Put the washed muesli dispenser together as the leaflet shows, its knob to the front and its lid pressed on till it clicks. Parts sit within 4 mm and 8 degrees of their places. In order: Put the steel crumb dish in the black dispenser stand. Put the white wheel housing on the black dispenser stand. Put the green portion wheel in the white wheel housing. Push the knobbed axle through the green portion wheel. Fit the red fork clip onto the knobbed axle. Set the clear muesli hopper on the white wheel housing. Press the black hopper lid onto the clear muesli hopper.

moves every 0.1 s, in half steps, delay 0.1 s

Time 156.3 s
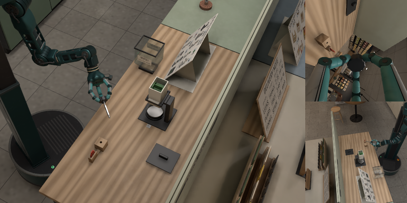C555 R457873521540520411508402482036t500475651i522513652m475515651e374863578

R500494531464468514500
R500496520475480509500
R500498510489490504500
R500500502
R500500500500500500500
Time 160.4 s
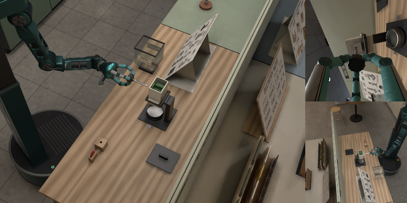C555 R488875555589500455529576558036t500475651i522513652m475515651e377878582

R500500500
hold
hold
hold
R505500493500496500500i460479470
R512500487500494502500i460479470
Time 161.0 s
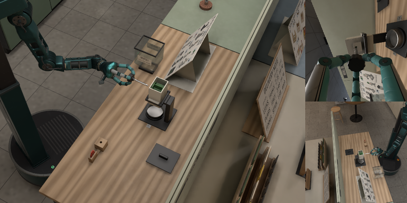C555 R489875555590501456528577558036t500475651i522513652m475515651e377878582

R518500486i460479470
R522498487i460479470
R522500489i460479470
R524500489i460479470
R524500487i460479470
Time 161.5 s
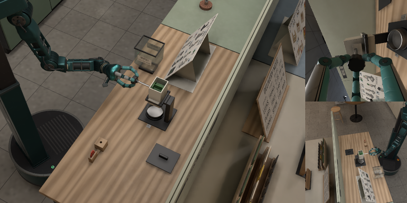C555 R495875551590501457526577558036t500475651i522513652m475515651e382877582

R522500487i460479470
R522500489i460479470
R524500489i460479470
R530500486i460479470
R533500483i460479470
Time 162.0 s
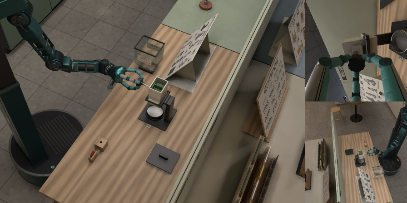C555 R501875548590502457526577558036t500475651i522513652m475515651e388875581

R532500485i460479470
R528498486i460479470
R522498489i460479470
R517500492i460479470
R515500493i460479470
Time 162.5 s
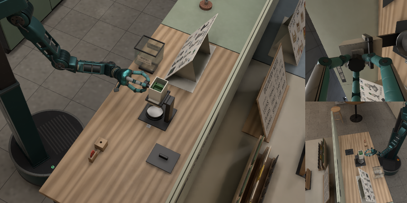C555 R509875544590502457526577558036t500475651i522513652m475515651e397871580

R513498493i460479470
R507498496i460479470
R502500498500498500500i460479470
Ri460479470
Ri460479470
